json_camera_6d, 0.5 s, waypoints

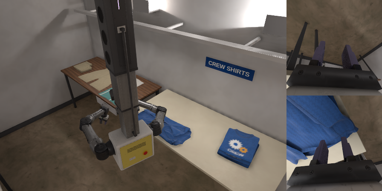R -88 205 2340, 7 83 56, -95 23 -23, 35. L -429 286 2259, -16 77 61, -94 -31 15, 44. Base. Camera 1529, -7 -83 -55
{"right": {"position": [-0.088, 0.205, 2.340], "rotation": [0.315, 0.513, -0.799, -0.947, 0.228, -0.228], "gripper": 0.035}, "left": {"position": [-0.429, 0.286, 2.259], "rotation": [-0.305, 0.550, -0.777, -0.938, -0.312, 0.147], "gripper": 0.044}, "base": [0.000, 0.000, 0.000]}

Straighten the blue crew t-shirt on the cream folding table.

{"right": {"position": [-0.087, 0.219, 2.350], "rotation": [0.665, 0.379, -0.643, -0.744, 0.412, -0.527], "gripper": 0.039}, "left": {"position": [-0.429, 0.287, 2.259], "rotation": [-0.305, 0.550, -0.778, -0.938, -0.313, 0.147], "gripper": 0.044}, "base": [0.000, 0.000, 0.000]}
